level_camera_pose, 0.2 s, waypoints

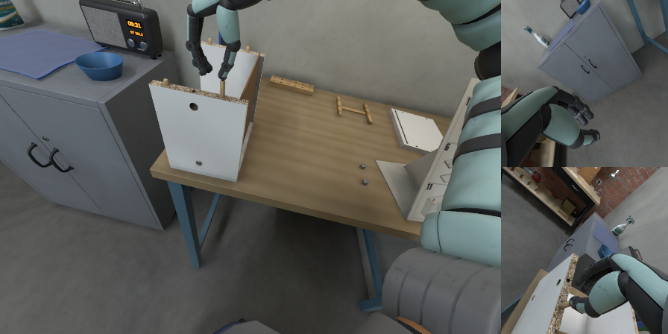R -37 125 299, 0 100 0, -89 0 45, 16, tips 13 25 104, 20 54 105, 6 54 105. L -693 301 -193, 0 100 -1, 18 -1 -98, 16, tips 12 -25 105, 20 -54 105, 5 -54 105. Base. Head -30 35. Camera 368, 10 74 66, 99 -13 0
R491531325500600500411500545016t500500500i500500500m500500500 L327575202500600499518499402016t500500500i500500500m500500500 B500500500 E500500

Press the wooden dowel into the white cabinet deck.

R491534325500600500411500545016t500501500 L327575202499600499517500401015i500499500 E505499
